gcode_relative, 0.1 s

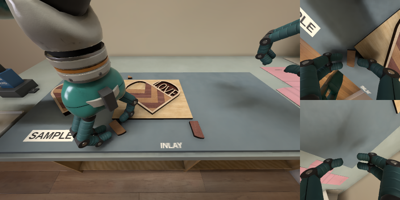R 424 -312 120, 33 -5 -94, 70 69 21, 30, tips 0 -24 130, 12 23 130, -12 23 131. L 312 82 24, 1 0 -100, 73 -69 1, 30, tips 0 24 130, 12 -23 130, -12 -23 130. Base. Head 0 45. Camera 189 0 237, 71 0 -71, 0 -100 0

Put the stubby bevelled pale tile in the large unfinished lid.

T1 G91 G1 X0.0 Y0.0 Z0.0 A0.0 B0.0 C0.0 S29.8
T2 G91 G1 X0.6 Y0.2 Z-1.8 A0.0 B0.0 C0.0 S20.4
